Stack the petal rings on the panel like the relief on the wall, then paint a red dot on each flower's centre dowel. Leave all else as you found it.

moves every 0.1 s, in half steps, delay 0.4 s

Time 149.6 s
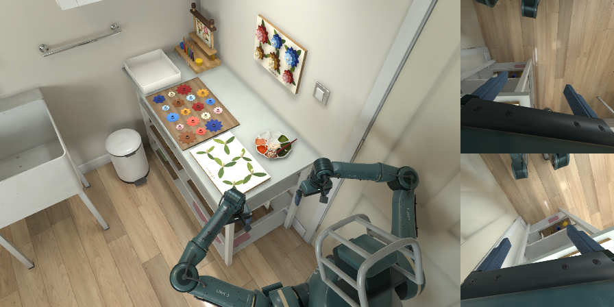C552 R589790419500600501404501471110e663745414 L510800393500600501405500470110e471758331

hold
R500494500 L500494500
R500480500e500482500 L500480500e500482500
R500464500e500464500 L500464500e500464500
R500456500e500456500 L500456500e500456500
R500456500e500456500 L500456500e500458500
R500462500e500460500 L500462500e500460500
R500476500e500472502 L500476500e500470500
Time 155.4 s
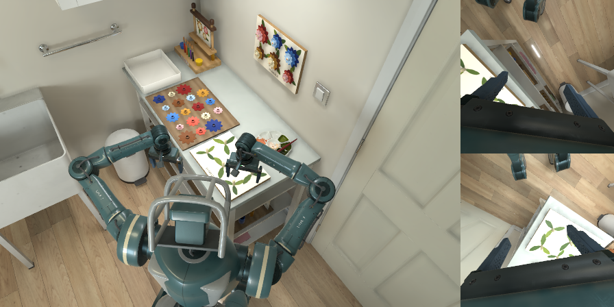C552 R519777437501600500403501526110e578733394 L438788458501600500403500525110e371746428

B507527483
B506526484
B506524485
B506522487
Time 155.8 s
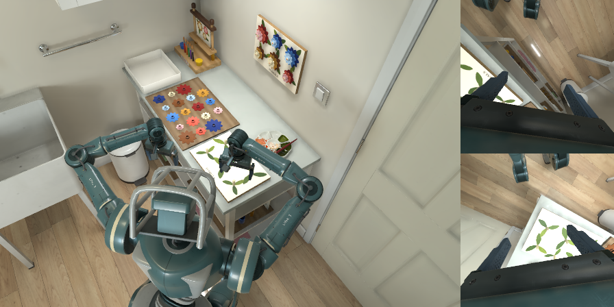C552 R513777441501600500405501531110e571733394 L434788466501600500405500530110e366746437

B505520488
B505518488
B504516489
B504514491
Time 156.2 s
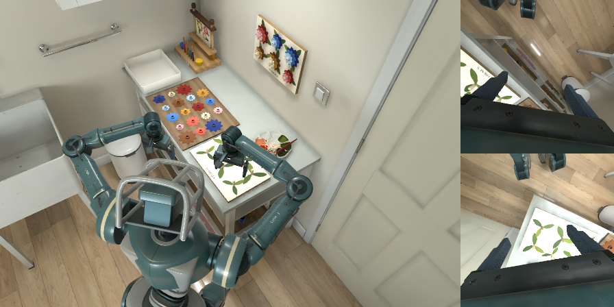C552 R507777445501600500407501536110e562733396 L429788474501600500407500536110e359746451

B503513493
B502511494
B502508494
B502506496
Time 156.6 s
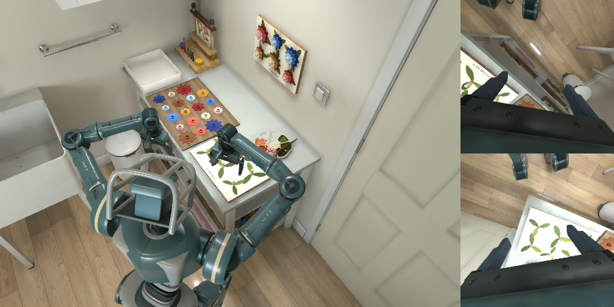C552 R504777448501600500408501540110e557733397 L427788480501600500408500539110e356746458

B501504497
hold
B500502498
B502504495
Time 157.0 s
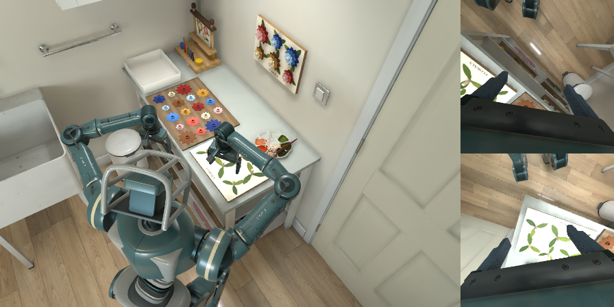C552 R502777449501600500409501541110e554733397 L426788483501600500409500541110e355746462

B503508490
B505512484
B506516479
B507520474
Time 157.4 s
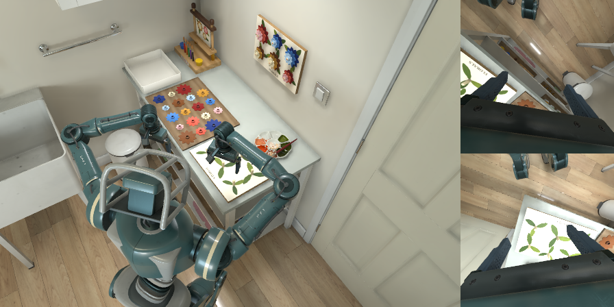C552 R502777449501600500409500542110e553733397 L426788484501600500409500541110e355746464

B509523470
B511526466
B511528463
B512530459
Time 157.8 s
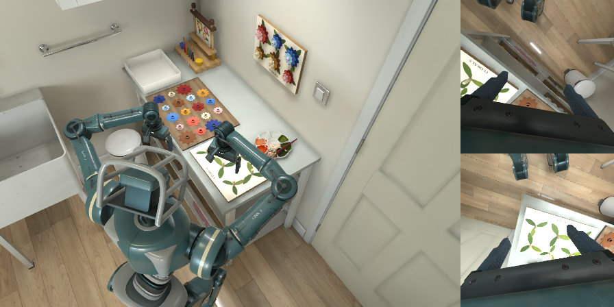C552 R502777451501600500412500547110e550733395 L428788489501600500411500546110e356746474

B513532456
B514535454
B515536453
B516537450
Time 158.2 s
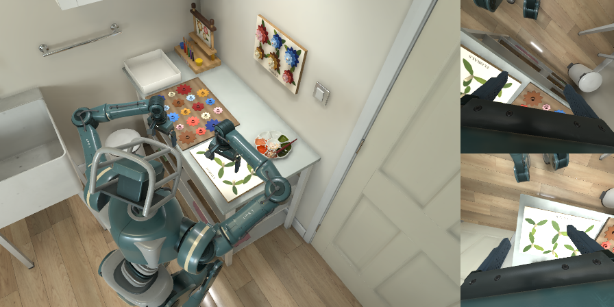C552 R502777453501600500417500556110e544733392 L433788499501600500417500555110e360746493

B515536450
B515536451
B515536452
B515536452
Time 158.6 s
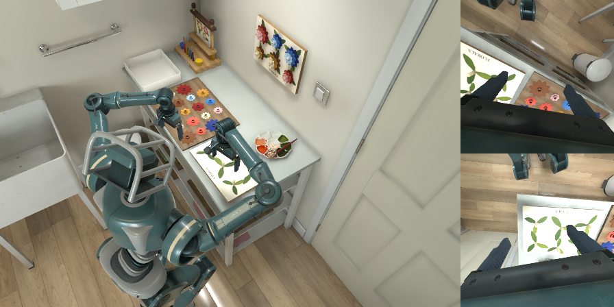C552 R503777456501600500426501567110e536733390 L441788511501600500426500567110e369746517

B514534454
B513532456
B513531458
B512529462
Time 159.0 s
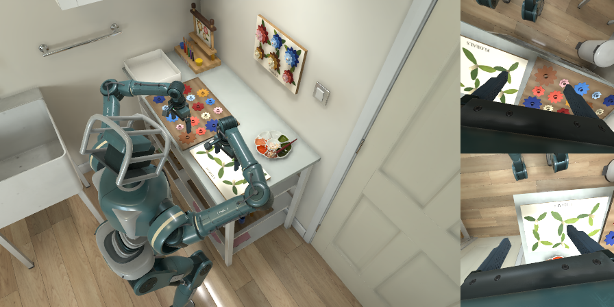C552 R505777458501600500437500578110e527733388 L452788523501600500437500577110e381746539

B510526466
B508522470
B507519474
B506516479
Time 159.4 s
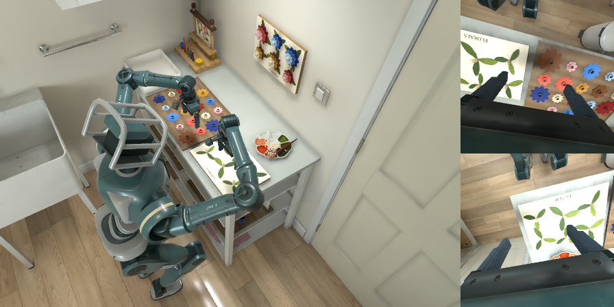C552 R507777461501600500448501586110e519733388 L463788532501600500448500585110e395746556

B505512484
B503508489
B502504495
B501501495
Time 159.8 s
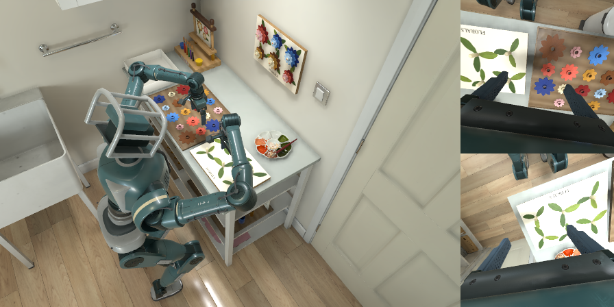C552 R508777462501600500456501590110e515733388 L471788536501600500455500590110e404746566

B500500489
B499500484
B500500488
hold
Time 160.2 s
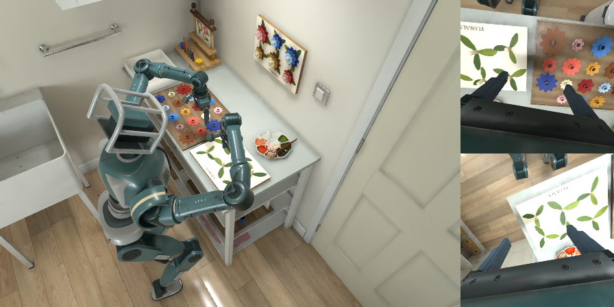C552 R509777462501600500459501591110e513733388 L474788538501600500458500591110e407746569

hold
hold
hold
hold
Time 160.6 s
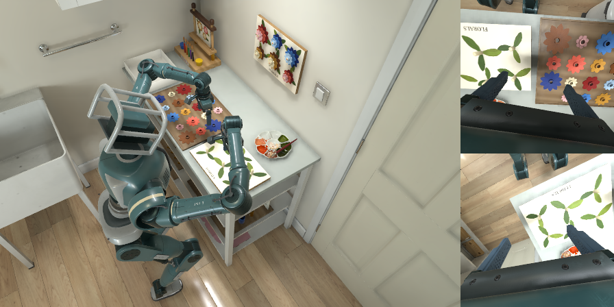C552 R510777458501600500462500593110e512733385 L477788535501600500461500592110e411746569

hold
L498500502
L493498509500500498500
L485494520499498496500
L475490533499496492500
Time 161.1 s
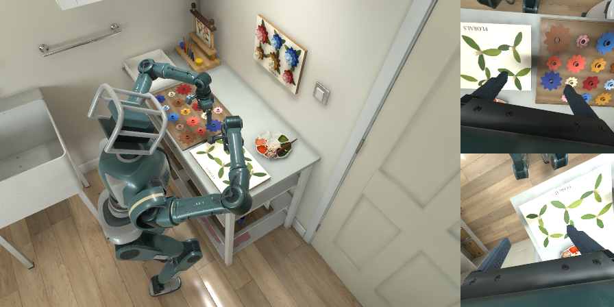C552 R510777459501600500462501592110e512733385 L477788535501600500461500592110e411746569

L463488545500496490500e437530513
L451486553500496488500e424536511
L445488558502494486500e414536505
L436486559504490486500e411538499
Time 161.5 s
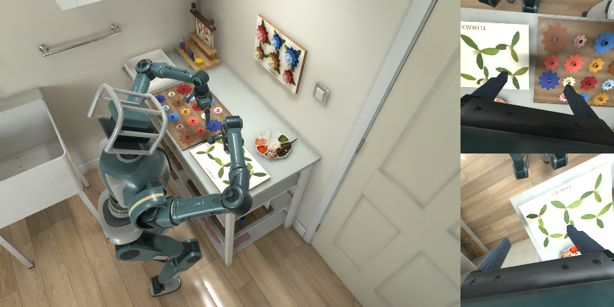C552 R510777459501600500462500592110e512733385 L474787540504600500460502592110e405748570

L428488560508488489500
L425490555509488491500
L428490550509488491500
L433492540509490493500
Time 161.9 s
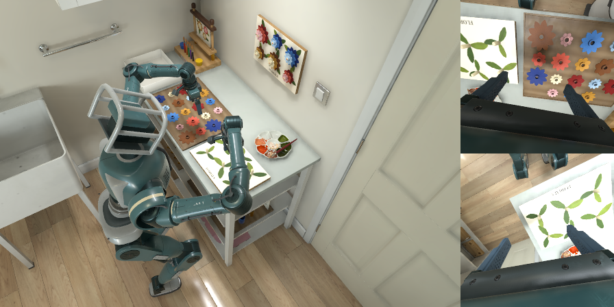C552 R510777459501600500462500592110e512733385 L461784552515599501455505589110e386756571

L443494532509490495500
L454498523507492497500
L472498514504496499500
L489498506502498500500
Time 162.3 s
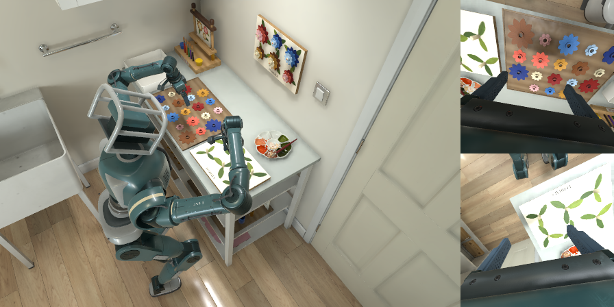C552 R510777459501600500462500592110e512733385 L445782563521597510448503585110e368763567

L498500500
hold
hold
R502498502503498496500
